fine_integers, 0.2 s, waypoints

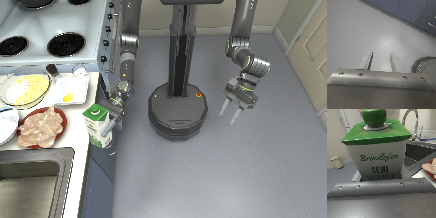R 628 -408 141, 86 -50 -10, -51 -86 -3, 67. L 619 99 196, 42 -31 -85, -84 -48 -24, 44. Camera 1013 -157 869, -54 2 -84, 3 100 0
62849,-40751,14114,20251,-5796,18551,6694,61940,9919,19574,25289,-15842,8425,4405

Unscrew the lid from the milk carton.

60231,-44726,14209,19553,-7425,17408,6244,61909,9905,19598,25287,-15837,8433,4405
